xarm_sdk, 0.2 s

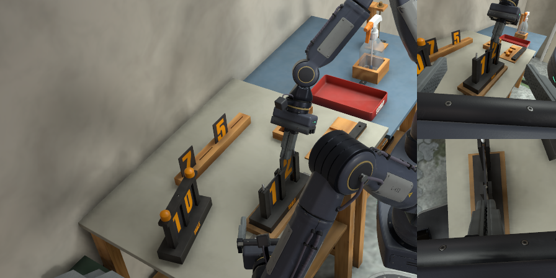R 427 40 170, 12 52 -84, 97 -23 -1, 2. L 373 334 241, 29 -95 -12, -96 -29 0, 110. Base. Camera 56 1143 1259, 36 -67 -65, -92 -37 -13
right.set_servo_cartesian([427.2, 39.5, 169.5, -179.6, -32.5, 76.2])
right.set_gripper_position(15)
left.set_servo_cartesian([373.1, 333.9, 240.5, -178.8, -83.0, -74.2])
left.set_gripper_position(850)
base.move(0.0, 0.0, 0.0)

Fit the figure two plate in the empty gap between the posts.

right.set_servo_cartesian([426.8, 39.1, 144.8, -180.1, -32.2, 76.5])
right.set_gripper_position(0)
left.set_servo_cartesian([372.9, 333.8, 240.4, -178.8, -83.1, -74.1])
base.move(-0.1, -0.2, 0.0)
